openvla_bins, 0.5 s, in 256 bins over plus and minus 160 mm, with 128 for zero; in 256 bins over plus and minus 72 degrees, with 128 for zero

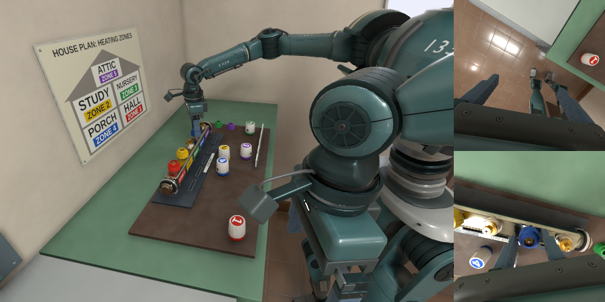R -115 -75 877, 0 84 54, -26 -52 81, 45. L 106 144 301, 0 84 54, -7 -54 84, 110. Base. Camera 520, 0 -84 -54

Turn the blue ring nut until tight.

128 128 128 128 131 130 0 128 128 128 128 128 128 255 128 128 128
